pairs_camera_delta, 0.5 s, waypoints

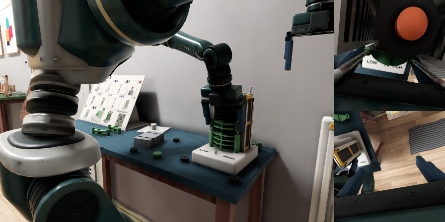R 358 -110 508, 0 98 18, 75 12 -65, 108. L 178 38 657, 19 90 39, 76 12 -65, 99. Base. Camera 285, 0 -98 -18

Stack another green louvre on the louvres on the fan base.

R: position x=+0 y=+1 z=+0 rotation rx=+0.5 ry=+0.0 rz=-0.1 | L: position x=+0 y=+7 z=+1 rotation rx=-0.1 ry=+0.6 rz=+0.3 grip=+10 | base forward=+0 left=+0 turn_left=+0.0
